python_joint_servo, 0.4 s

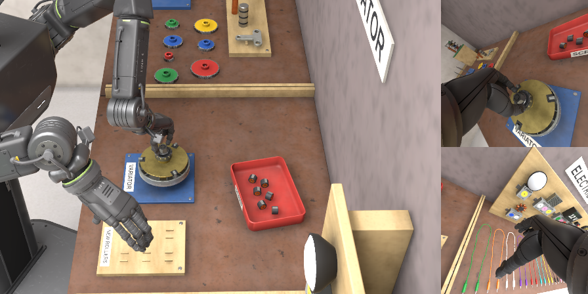R joints 141 54 -120 90 99 -71 32, 561 -308 342, 0 0 -100, 100 0 0, 81, tips 13 -10 103, 18 89 104, 3 90 105, -11 90 102, -24 88 86. L joints 134 3 -136 113 113 -78 161, 423 104 116, 0 0 -100, -18 -98 0, 16, tips 12 -19 104, 13 -60 105, 5 -36 62, -8 -34 56, -18 -32 50. Torso joints 634. Base. Camera 979 -905 1235, -27 66 -70, 92 39 1
right.servo_j([2.460, 0.941, -2.098, 1.570, 1.720, -1.246, 0.566])
right.gripper.move(0.081)
right.move_thumb(0.013, -0.010, 0.103)
right.move_index(0.018, 0.089, 0.104)
right.move_middle(0.003, 0.090, 0.105)
right.move_ring(-0.011, 0.090, 0.102)
right.move_little(-0.024, 0.088, 0.086)
left.servo_j([2.337, 0.060, -2.380, 1.979, 1.976, -1.356, 2.814])
left.gripper.move(0.016)
left.move_thumb(0.012, -0.019, 0.104)
left.move_index(0.013, -0.060, 0.105)
left.move_middle(0.005, -0.036, 0.062)
left.move_ring(-0.008, -0.034, 0.056)
left.move_little(-0.018, -0.032, 0.050)
torso.move(0.634)
base.move(0.000, 0.000, 0.000)

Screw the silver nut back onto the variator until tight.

left.servo_j([2.328, 0.056, -2.384, 1.973, 1.984, -1.358, 2.828])
left.gripper.move(0.008)
left.move_thumb(0.012, -0.025, 0.105)
left.move_index(0.013, -0.054, 0.106)
